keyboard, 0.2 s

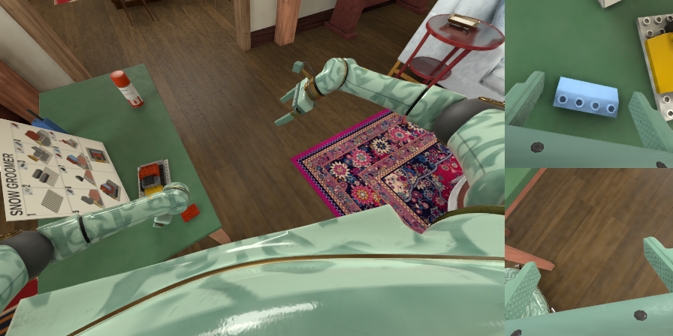R 107 462 493, -63 76 16, 24 0 97, 110. L -345 661 177, -58 81 3, 5 -1 100, 90. Base. Camera 686, 0 88 48, 100 0 0

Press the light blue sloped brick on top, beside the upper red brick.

L> d1 f1 x40
